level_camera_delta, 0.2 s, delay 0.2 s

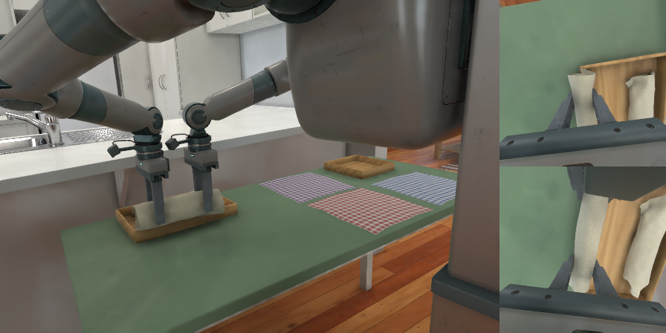R -149 352 931, 0 100 0, -55 0 84, 40. L -267 351 856, 0 100 -1, -55 1 84, 39. Base. Camera 413, -1 25 97, 100 5 0

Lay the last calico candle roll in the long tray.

R499500535500498500490 L500499537501498500491 B500500500
